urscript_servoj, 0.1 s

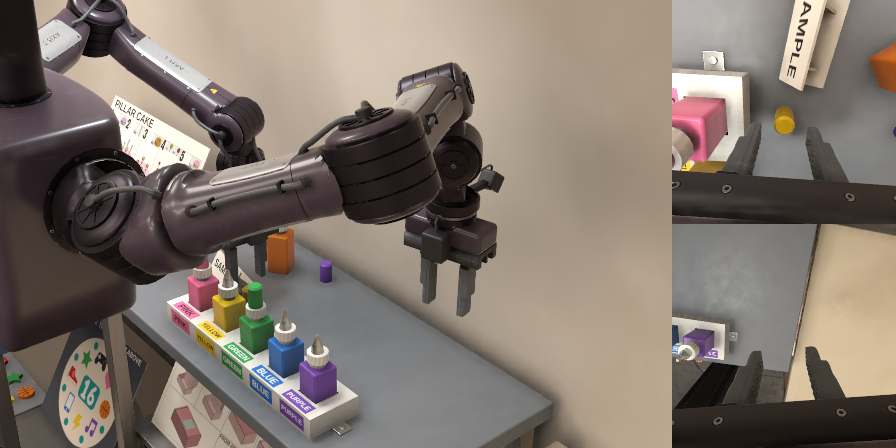R joints 133 56 -130 105 -81 21 119, 466 -321 247, 0 0 -100, 23 -97 0, 42. L joints 104 32 -127 101 -58 6 64, 469 163 67, 0 0 -100, 100 -4 0, 44. Torso joints 805. Base. Camera -328 -1072 920, 56 69 -46, 78 -63 0
servoj([2.3250, 0.9734, -2.2768, 1.8307, -1.4201, 0.3673, 2.0748]) # right
rq_move(157) # right
servoj([1.8121, 0.5603, -2.2222, 1.7613, -1.0197, 0.1054, 1.1229]) # left
rq_move(152) # left
set_torso([0.805])
set_base([0.000, 0.000, 0.0000])

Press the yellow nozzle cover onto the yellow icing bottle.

servoj([2.3243, 0.9726, -2.2770, 1.8294, -1.4198, 0.3677, 2.0739]) # right
servoj([1.7790, 0.5483, -2.2275, 1.7384, -1.0009, 0.0874, 1.1159]) # left
set_base([0.000, 0.000, -0.0004])
